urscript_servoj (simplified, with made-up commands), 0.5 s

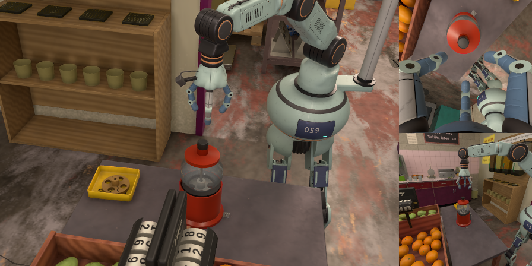R joints 46 40 51 4 85 139, 441 -441 1134, 0 -1 -100, -100 8 0, 70, tips 0 -43 146, 38 22 146, -37 22 147. Torso joints 292. Camera 1507 -501 1786, -83 3 -56, 1 100 3
servoj([0.7958, 0.6959, 0.8826, 0.0769, 1.4797, 2.4204])
rq_move(129)
set_thumb([0.000, -0.043, 0.146])
set_index([0.038, 0.022, 0.146])
set_middle([-0.037, 0.022, 0.147])
set_torso([0.292])

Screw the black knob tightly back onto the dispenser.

servoj([0.7972, 0.6446, 0.9586, 0.0771, 1.4598, 2.4172])
rq_move(128)
set_thumb([0.000, -0.042, 0.147])
